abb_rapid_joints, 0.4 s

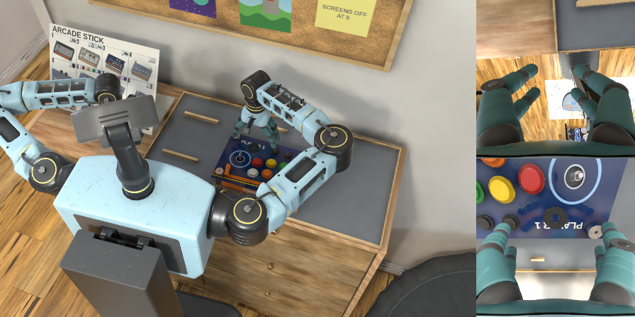R joints 96 39 -99 96 93 -84 -29, 496 -151 114, 1 0 -100, 8 100 0, 112, tips 18 -66 131, 19 66 131, -19 66 131, -19 -67 131. L joints 114 69 -106 138 -80 88 -33, 334 213 160, 0 0 -100, -17 -98 0, 44, tips 18 30 131, 19 -30 132, -19 -30 131, -19 30 131. Torso joints 807. Base. Camera -392 -354 1227, 57 17 -81, 26 -96 -1
T_ROB_R: MoveAbsJ [95.8,39.2,-99.0,96.3,93.1,-83.8,-28.8], vmax, fine, tool0;
T_ROB_R: g_MoveTo 111.7;
T_ROB_R: Set_thumb [18.4,-65.9,131.1];
T_ROB_R: Set_index [18.6,66.5,131.4];
T_ROB_R: Set_middle [-18.6,66.0,131.2];
T_ROB_R: Set_ring [-18.6,-66.5,131.3];
T_ROB_L: MoveAbsJ [113.8,69.0,-106.4,137.6,-80.1,87.8,-32.8], vmax, fine, tool0;
T_ROB_L: g_MoveTo 44.5;
T_ROB_L: Set_thumb [18.5,30.3,131.2];
T_ROB_L: Set_index [18.6,-30.4,131.5];
T_ROB_L: Set_middle [-18.6,-30.2,131.3];
T_ROB_L: Set_ring [-18.6,30.3,130.8];
Set_torso [807.3];
Set_base [0.0,0.0,0.0];

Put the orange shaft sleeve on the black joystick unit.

T_ROB_R: MoveAbsJ [100.5,41.6,-99.1,107.9,91.9,-83.7,-21.1], vmax, fine, tool0;
T_ROB_R: g_MoveTo 92.1;
T_ROB_R: Set_thumb [18.4,-53.9,131.1];
T_ROB_R: Set_index [18.6,54.5,131.4];
T_ROB_R: Set_middle [-18.6,52.9,131.2];
T_ROB_R: Set_ring [-18.6,-54.5,131.3];
T_ROB_L: MoveAbsJ [113.7,69.1,-106.4,137.7,-80.2,87.8,-32.7], vmax, fine, tool0;
T_ROB_L: g_MoveTo 44.9;
T_ROB_L: Set_thumb [18.5,30.5,131.2];
T_ROB_L: Set_index [18.6,-30.7,131.5];
T_ROB_L: Set_middle [-18.6,-30.5,131.3];
T_ROB_L: Set_ring [-18.6,30.6,130.9];
